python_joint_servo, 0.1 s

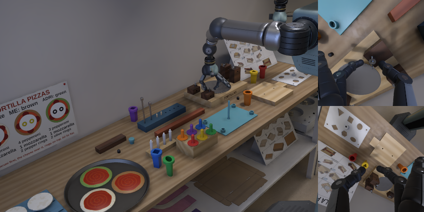R joints 135 56 -130 112 -81 21 9, 476 -352 323, 0 0 -100, -64 77 0, 25, tips 0 -22 144, 23 101 131, 0 21 146, -23 98 133. L joints 91 5 -119 58 -64 16 12, 632 64 99, 0 -2 -100, 71 71 -1, 35, tips 0 27 145, 23 -103 129, 0 -25 146, -23 -102 130. Torso joints 873. Base. Camera -545 1423 949, 68 -56 -47, -66 -74 -8
right.servo_j([2.349, 0.986, -2.264, 1.963, -1.408, 0.360, 0.164])
right.gripper.move(0.025)
right.move_thumb(0.000, -0.022, 0.144)
right.move_index(0.023, 0.101, 0.131)
right.move_middle(0.000, 0.021, 0.146)
right.move_ring(-0.023, 0.098, 0.133)
left.servo_j([1.580, 0.079, -2.084, 1.009, -1.116, 0.282, 0.206])
left.gripper.move(0.035)
left.move_thumb(0.000, 0.027, 0.145)
left.move_index(0.023, -0.103, 0.129)
left.move_middle(0.000, -0.025, 0.146)
left.move_ring(-0.023, -0.102, 0.130)
torso.move(0.873)
base.move(0.000, 0.000, 0.000)

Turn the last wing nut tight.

right.servo_j([2.348, 0.987, -2.265, 1.962, -1.408, 0.360, 0.163])
right.gripper.move(0.026)
right.move_thumb(0.000, -0.022, 0.145)
right.move_index(0.023, 0.104, 0.129)
right.move_ring(-0.023, 0.102, 0.129)
left.servo_j([1.582, 0.088, -2.084, 1.015, -1.117, 0.282, 0.202])
left.gripper.move(0.034)
left.move_ring(-0.023, -0.103, 0.129)
